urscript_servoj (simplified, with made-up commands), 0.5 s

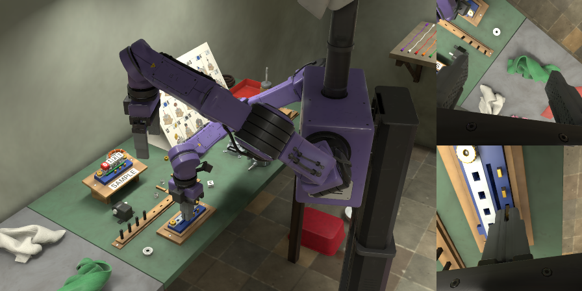R joints 59 4 105 84 17 120 148, 443 74 875, 0 0 -100, -90 44 0, 3. L joints 151 38 48 89 -8 -117 74, 489 235 1239, 0 0 -100, 0 100 0, 94. Torso joints 783. Base. Camera 159 1236 1916, 13 -82 -55, -99 -15 -1
right: servoj([1.0329, 0.0706, 1.8331, 1.4591, 0.2940, 2.1025, 2.5862])
right: rq_move(247)
left: servoj([2.6319, 0.6690, 0.8367, 1.5567, -0.1346, -2.0336, 1.2939])
left: rq_move(0)
set_torso([0.783])
set_base([0.000, 0.000, 0.0000])

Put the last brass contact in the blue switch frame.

right: servoj([1.0196, 0.0684, 1.8305, 1.4485, 0.2891, 2.0865, 2.5879])
right: rq_move(255)
set_base([0.000, 0.000, -0.0002])
